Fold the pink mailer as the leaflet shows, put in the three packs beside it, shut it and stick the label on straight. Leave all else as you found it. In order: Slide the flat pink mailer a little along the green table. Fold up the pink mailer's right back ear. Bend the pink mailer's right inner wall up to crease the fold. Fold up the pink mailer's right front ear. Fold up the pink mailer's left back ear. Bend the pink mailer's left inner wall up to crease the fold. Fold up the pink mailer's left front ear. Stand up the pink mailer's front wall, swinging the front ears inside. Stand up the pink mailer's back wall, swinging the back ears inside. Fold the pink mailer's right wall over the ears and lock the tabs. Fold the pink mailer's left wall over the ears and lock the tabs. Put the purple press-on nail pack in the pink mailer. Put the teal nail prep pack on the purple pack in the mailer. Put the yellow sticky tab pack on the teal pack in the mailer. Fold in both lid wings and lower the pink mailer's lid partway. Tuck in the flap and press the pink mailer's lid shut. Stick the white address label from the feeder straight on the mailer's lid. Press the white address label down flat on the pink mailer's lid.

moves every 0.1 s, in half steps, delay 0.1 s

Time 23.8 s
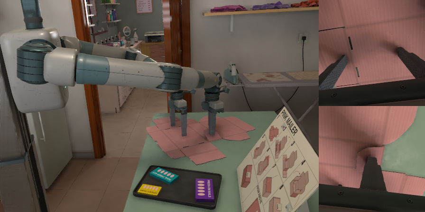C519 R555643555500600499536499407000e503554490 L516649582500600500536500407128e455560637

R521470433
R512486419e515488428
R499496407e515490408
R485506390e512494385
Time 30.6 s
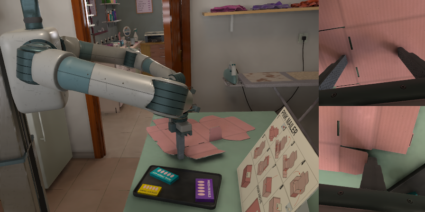C519 R514649511500600500536500407000e502555431 L516649582500600500536500407128e455560638

R490452521e509474511
R486448528e510472515
R485450535e512476525
R483454540
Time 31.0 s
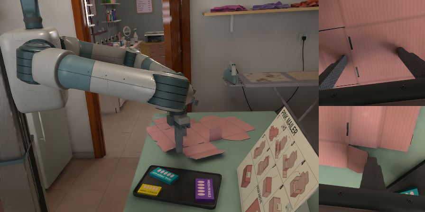C519 R513641514500600500536500407000e503551433 L516649582500600500536500407128e455560638

R481464548
R478474554
R475492560
R474512561
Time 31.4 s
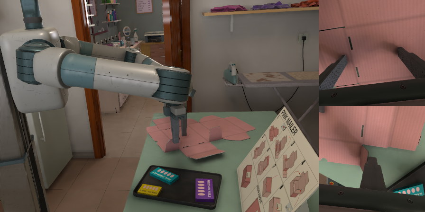C519 R510635523500600499536500407000e505548440 L516649582500600500536500407128e455560637

R475528560
R476538555
R481542545e500528548
R485546533e497528537
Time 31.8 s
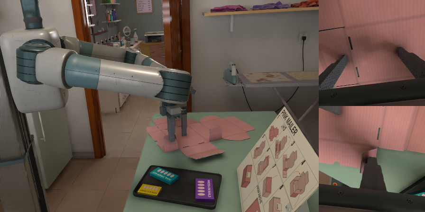C519 R505640533500600499536499407000e506552450 L516649582500600500536500407128e455560637

R492546520e496526524
R494540511
R497526506
hold
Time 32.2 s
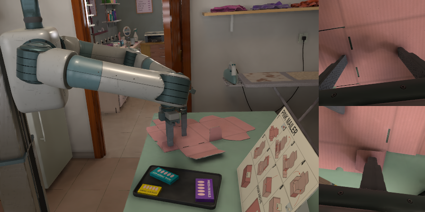C519 R504647537500600499536499407000e506556456 L516649582500600500536500407128e455560637

hold
R500482494
R504458487
R511442472
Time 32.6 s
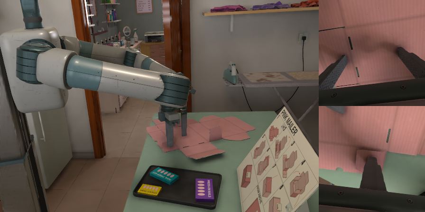C519 R504646537500600499536500407000e506557456 L516649582500600500536500407128e455560637

R517442457
R524456442
R528468438501496501500 L497510500
R534474454500482500500e498472459 L497494500
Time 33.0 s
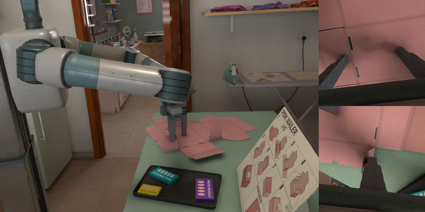C519 R507637529500600500536500407000e506551448 L516649582500600500536500407128e455560637

R539474480500468500500 L497474503
R541472501500458500500 L502462516
R538472512500456500500 L509456537500500500460
R534474519500454500500 L515474568500500500460
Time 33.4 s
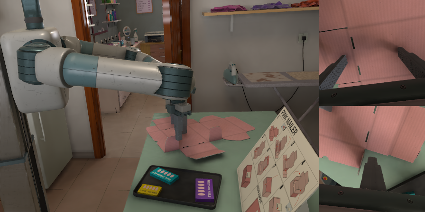C519 R515633525500600500553500415000e506546442 L516645583500600500536500407125e455558639

R531480525499454499500 L522490597500500500460
R529488531499454499500 L529502619500500500460e480492528
R524494535500454500538 L532504624500500500460
R520498537500454500500 L534504626500500500460
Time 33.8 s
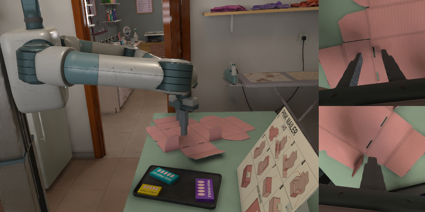C519 R520630530500600500575500434000e507544447 L521643600499600500536500407033e452556644

R520500537501454499540 L531504620501500499471
R520500537501454499527 L526504602
R520502537501454499538e503498545 L520502579
R519502535501454499500 L510500547
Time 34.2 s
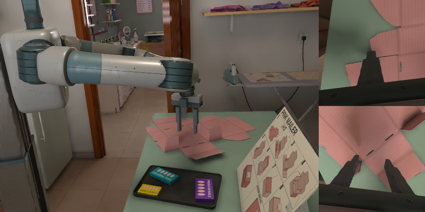C519 R524630536499600500591501458080e508544454 L527644620500600500536500407000e449555648

R519504535501454499537
R514510534500456500500 L499498504
R514516531499456499500
R510524530499454499500 L499498499500500500500
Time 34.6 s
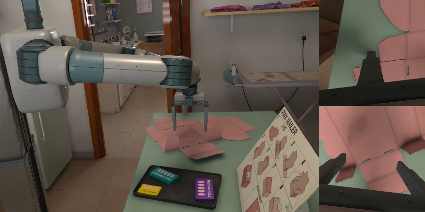C519 R528632543499600500599501484128e508544461 L528645624500600500536500407000e448555648

R509528528501454499500
R506534525501454499500
R506536523501454499500
R504540521501456499500
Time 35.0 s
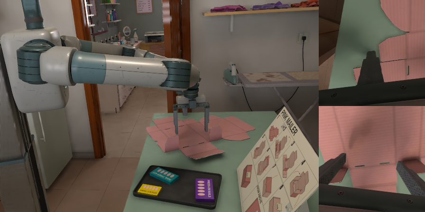C519 R530637548500600500599500513128e508547468 L528645625500600500536500407000e448555648

R503540520501460499500
R500542514500472500500e492524528
R499542507500484500500e493524524
R500540503e493524518
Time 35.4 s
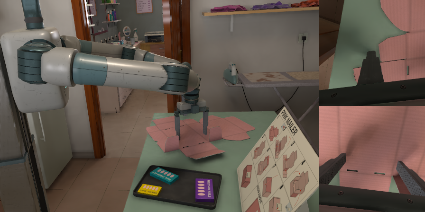C519 R530645551499600500594501534128e507552473 L528645625500600500536500407000e449555648

R499538501
R500526497
hold
hold
